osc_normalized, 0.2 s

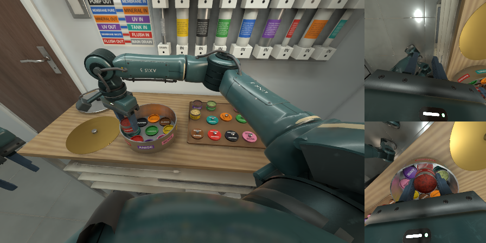R 471 2 933, 0 0 -100, 81 58 0, 51. L 383 265 950, -1 0 -100, 71 -70 0, 36. Base. Head -26 44. Camera 103 -36 1251, 64 -31 -70, -44 -90 0

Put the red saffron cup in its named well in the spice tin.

[0.000, 0.001, -0.150, 0.000, 0.000, 0.000, 0.25, 0.000, 0.000, 0.000, 0.000, 0.000, 0.000, 0.35, 0.000, 0.000, 0.000, 0.000, 0.000]
